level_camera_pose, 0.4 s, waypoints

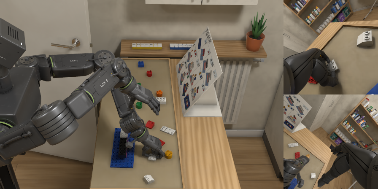R 15 841 942, 0 100 0, 100 0 -1, 81, tips 13 -10 103, 18 89 104, 3 90 105, -11 90 102, -24 88 86. L 62 1161 989, 0 100 0, -99 0 16, 16, tips 14 -19 91, 15 -58 91, 6 -36 59, -8 -34 53, -18 -33 48. Base. Camera 1172, 1 64 77, 100 -1 0
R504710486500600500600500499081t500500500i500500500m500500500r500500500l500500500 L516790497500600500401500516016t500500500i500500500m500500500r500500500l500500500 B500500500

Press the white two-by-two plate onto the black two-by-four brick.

L506782502500600500401500511001t501489497i501511496m500500496r500500498l501500497
